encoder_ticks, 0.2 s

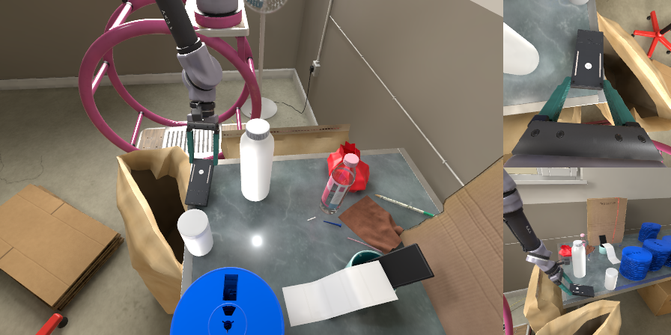R joints 115 58 21 121 -157 34 -47, 151 -652 59, -9 -46 -89, -98 20 0, 62. Camera 241 -1158 623, 7 63 -77, 100 -10 1
3352,2704,2290,3426,261,2439,1518,62

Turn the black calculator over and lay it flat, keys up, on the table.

3345,2658,2287,3420,290,2410,1515,61
